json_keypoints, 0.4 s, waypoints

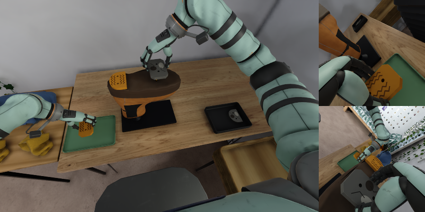R 475 -90 324, 0 0 -100, 0 100 0, 51, tips 13 9 105, 18 72 105, 4 73 105. L 425 235 93, 0 0 -100, -6 100 0, 51, tips 13 -8 105, 18 -71 106, 3 -71 105. Base. Head -12 50. Camera 130 -15 620, 53 -13 -84, -21 -98 3
{"right": {"points": [475.3, -89.4, 444.3, 475.1, -125.3, 324.3, 475.4, -54.0, 324.2], "thumb": [12.7, 8.5, 104.6], "index": [17.8, 72.1, 105.5], "middle": [3.7, 72.8, 105.3]}, "left": {"points": [424.3, 235.1, 213.4, 422.5, 270.7, 93.5, 427.0, 200.2, 93.4], "thumb": [13.1, -7.5, 104.7], "index": [17.9, -70.6, 105.5], "middle": [3.2, -70.8, 105.3]}, "base": [0.0, 0.0, 0.000], "head": [-0.210, 0.871]}

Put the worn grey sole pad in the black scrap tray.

{"right": {"points": [452.4, -165.9, 457.1, 452.0, -194.1, 337.1, 452.4, -137.8, 337.1], "thumb": [18.7, 57.1, 84.6], "index": [16.7, 38.7, 97.0], "middle": [3.7, 53.8, 101.3]}, "left": {"points": [427.4, 217.8, 312.8, 426.2, 245.8, 192.9, 429.3, 189.8, 192.8], "thumb": [14.2, -32.5, 100.5], "index": [17.2, -54.2, 103.4], "middle": [3.5, -59.9, 103.3]}, "base": [0.0, 0.1, 0.000]}
